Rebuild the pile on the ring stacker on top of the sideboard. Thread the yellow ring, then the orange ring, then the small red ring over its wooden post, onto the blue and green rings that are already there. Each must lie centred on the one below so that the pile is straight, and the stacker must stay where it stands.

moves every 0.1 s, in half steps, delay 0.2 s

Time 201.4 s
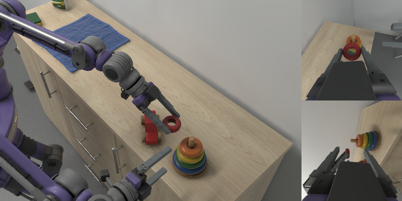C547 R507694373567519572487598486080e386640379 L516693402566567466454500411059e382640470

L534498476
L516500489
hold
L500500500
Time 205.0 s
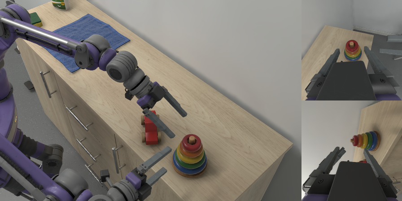C547 R507694373567519572487598486080e386640379 L516687400566567466454500411080e382640469

L478472512
L491486506
hold
L500500500
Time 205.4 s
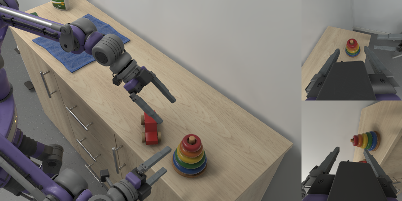C547 R507694373567519572487598486080e386640379 L508677404566567466454500411080e375633474

hold
hold
hold
hold
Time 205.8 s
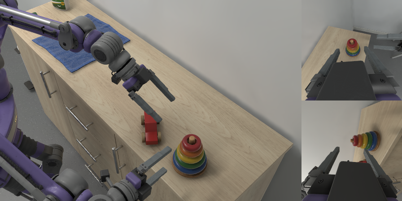C547 R507694373567519572487598486080e386640379 L508677404566567466454500411080e375633474

hold
hold
hold
hold
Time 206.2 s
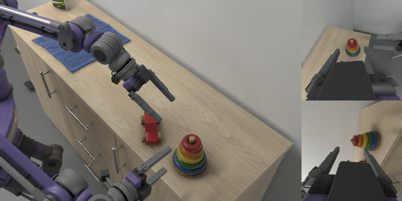C547 R507694373567519572487598486080e386640379 L508677404566567466454500411080e375633474

done
